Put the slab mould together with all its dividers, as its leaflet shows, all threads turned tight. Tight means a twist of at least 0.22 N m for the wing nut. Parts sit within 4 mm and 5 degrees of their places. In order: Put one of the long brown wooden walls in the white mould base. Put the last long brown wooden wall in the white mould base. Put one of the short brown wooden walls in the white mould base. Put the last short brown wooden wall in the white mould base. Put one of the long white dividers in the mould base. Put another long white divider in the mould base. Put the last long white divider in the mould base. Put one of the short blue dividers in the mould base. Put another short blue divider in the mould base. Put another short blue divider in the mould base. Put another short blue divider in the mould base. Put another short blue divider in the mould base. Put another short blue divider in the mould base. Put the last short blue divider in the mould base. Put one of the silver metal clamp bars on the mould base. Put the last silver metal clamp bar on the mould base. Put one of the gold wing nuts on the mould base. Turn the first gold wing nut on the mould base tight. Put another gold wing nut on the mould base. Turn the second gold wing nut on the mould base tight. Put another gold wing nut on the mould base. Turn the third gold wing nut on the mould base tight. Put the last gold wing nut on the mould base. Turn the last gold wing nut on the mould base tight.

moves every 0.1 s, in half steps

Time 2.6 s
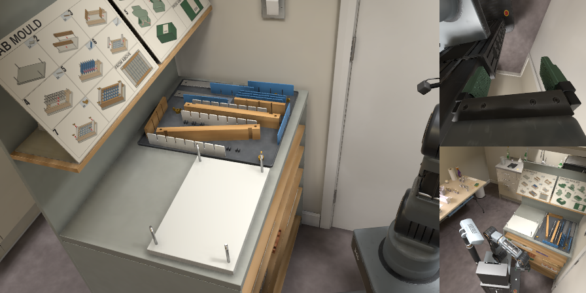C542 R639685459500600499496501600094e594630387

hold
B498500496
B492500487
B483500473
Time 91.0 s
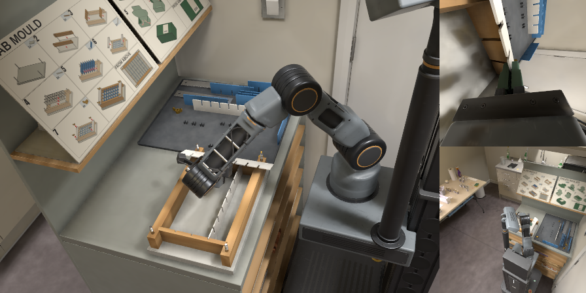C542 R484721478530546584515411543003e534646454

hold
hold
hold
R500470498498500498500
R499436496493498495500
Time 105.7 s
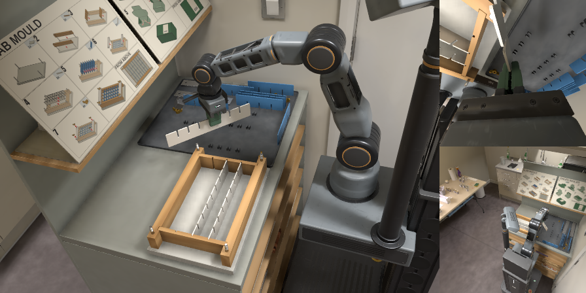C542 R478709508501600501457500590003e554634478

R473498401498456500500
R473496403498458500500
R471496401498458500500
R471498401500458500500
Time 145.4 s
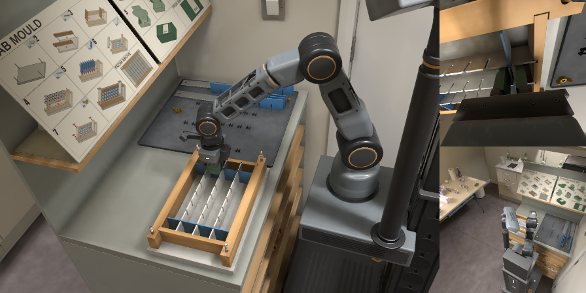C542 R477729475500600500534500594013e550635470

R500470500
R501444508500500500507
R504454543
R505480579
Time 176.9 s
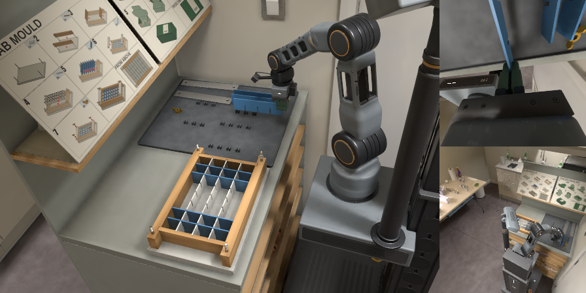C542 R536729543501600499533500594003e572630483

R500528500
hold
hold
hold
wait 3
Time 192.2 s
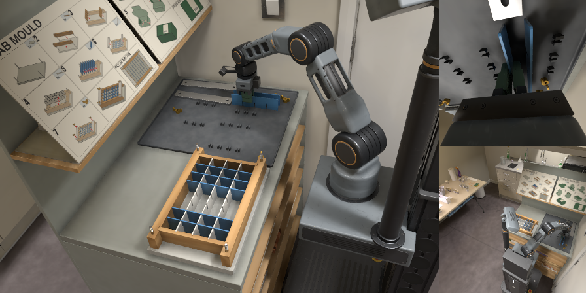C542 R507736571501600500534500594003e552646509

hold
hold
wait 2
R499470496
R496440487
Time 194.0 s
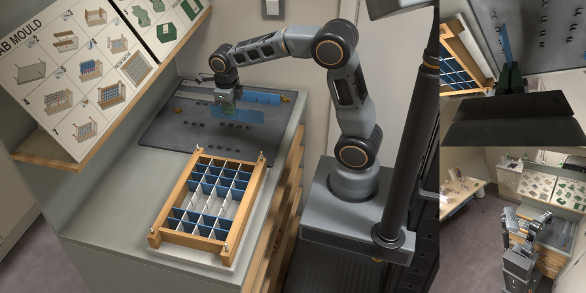C542 R490708517501600501534499594003e561632479

R465498398
R465498398
R465498398
R465498400
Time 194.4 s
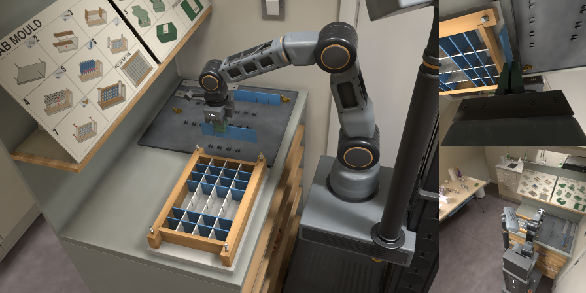C542 R482708494501600501534499594003e560631474

R465498400
R465496400
R465498398
R465498398
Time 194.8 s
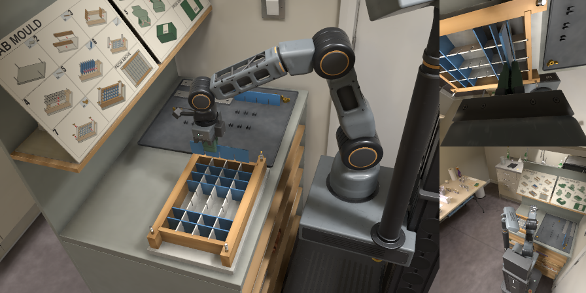C542 R475707472501600501534499594003e556632469

R465498398
R465502400
R467516403
R470530411
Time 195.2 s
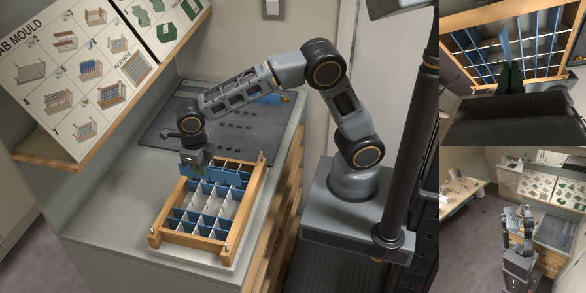C542 R468707453501600501534499594003e548636463

R478542438
R486548468
R495532489
hold
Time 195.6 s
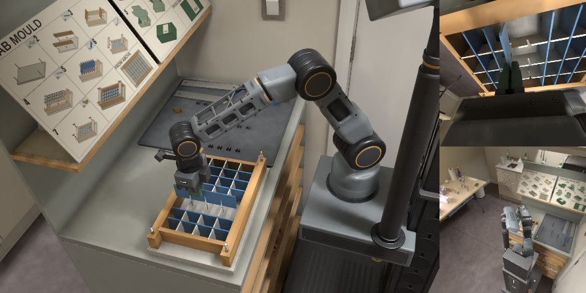C542 R464717441501600501534499594003e543639459

R500500500
hold
hold
R500500502500498500500
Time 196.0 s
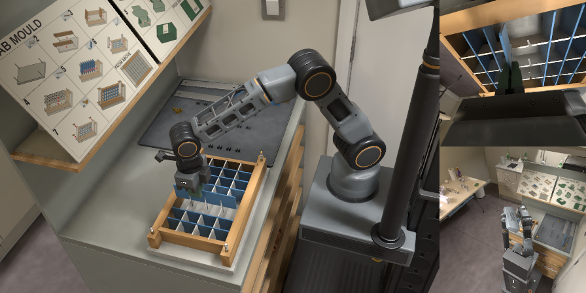C542 R464717441501600501534499594003e543639459

hold
R500500500
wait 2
R502500500
R502506500
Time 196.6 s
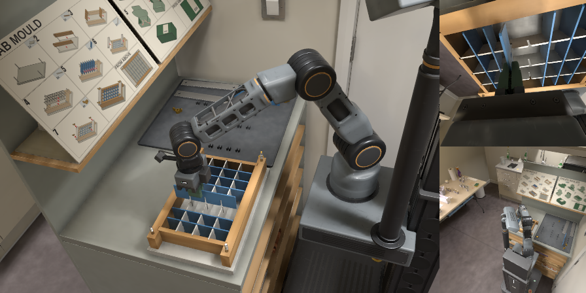C542 R464717441501600501534499594003e543639459

R502526500
R500546500
R500554500
R500552500
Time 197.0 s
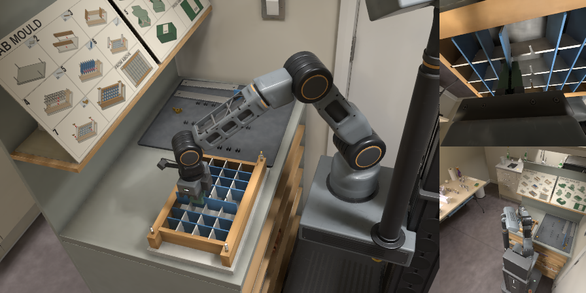C542 R465725441501600501533499594003e540640459

R500538500
R500522500
hold
hold
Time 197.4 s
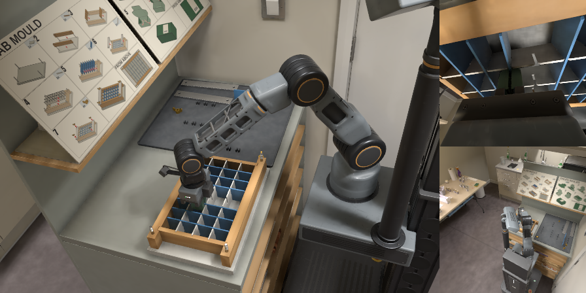C542 R465731441501600501533499594003e538642458

R500502500
hold
hold
R500502500500500500511
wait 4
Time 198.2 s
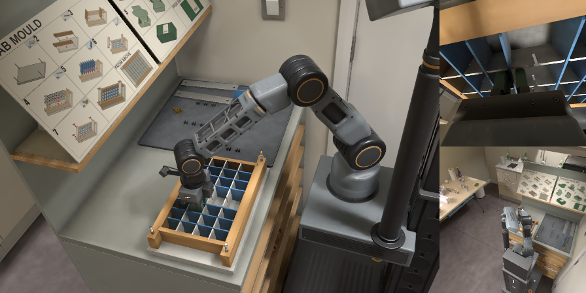C542 R465731441501600501533499594014e538642458

hold
hold
hold
R500470500
R503440506
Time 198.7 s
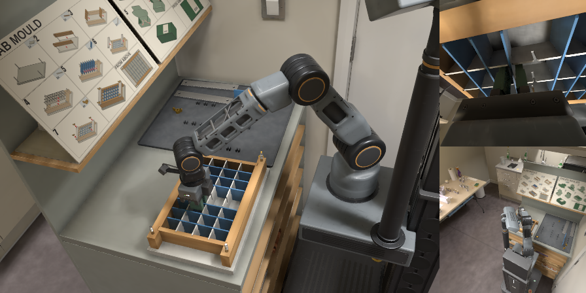C542 R465727441501600501533499594014e539641458

R512434534
R521450565500500500507
R528474589
R533494597
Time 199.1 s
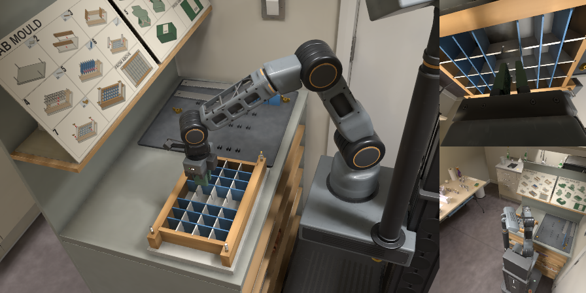C542 R470718456500600500534500594019e547636464

R533506599500502498500
R533508601
R533506599
R535506600
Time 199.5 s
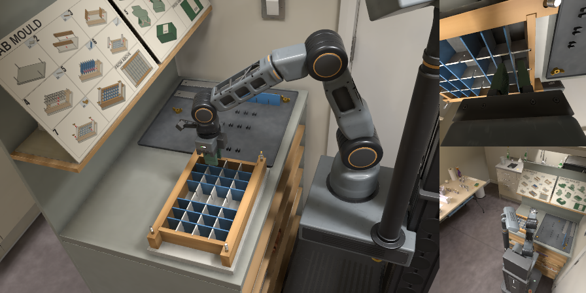C542 R477719478501600500534500594021e553633470

R535506602
R533506601
R533506601
R533506601
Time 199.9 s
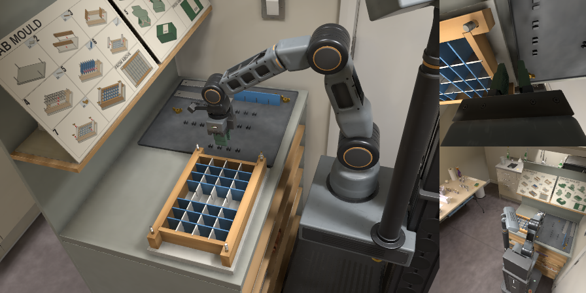C542 R485720501501600500534500594021e557633476

R533506601
R533506601
R531506599
R531508599
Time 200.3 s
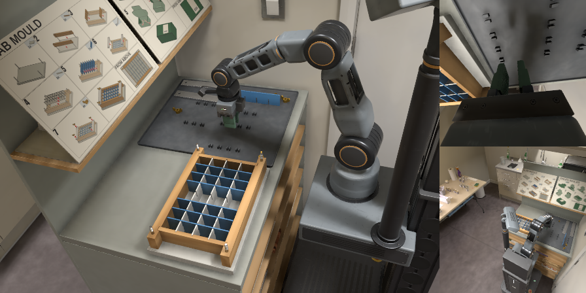C542 R492722523501600499534500594021e557633482

R533508601
R532506603502502500500
R533506601
R533508601
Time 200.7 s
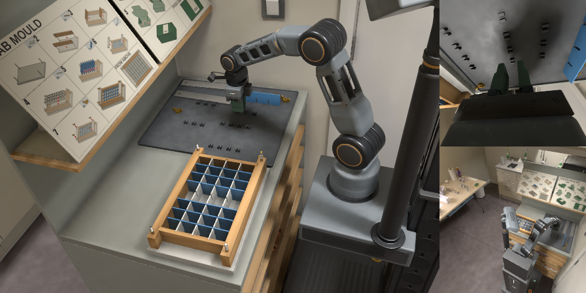C542 R499723545501600500535500594021e556636491

R533508601
R531506601
R533506601
R533508597
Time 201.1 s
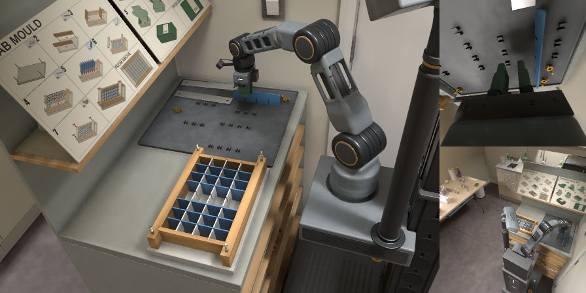C542 R506724565501600499535500594021e554642503

R525512580
R516514557
R508510529
hold
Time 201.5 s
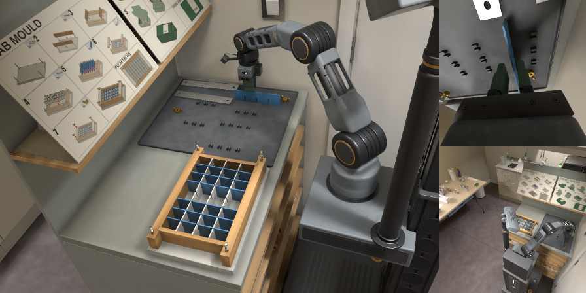C542 R510727578501600500535500594021e553647511

hold
hold
hold
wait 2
R500506500
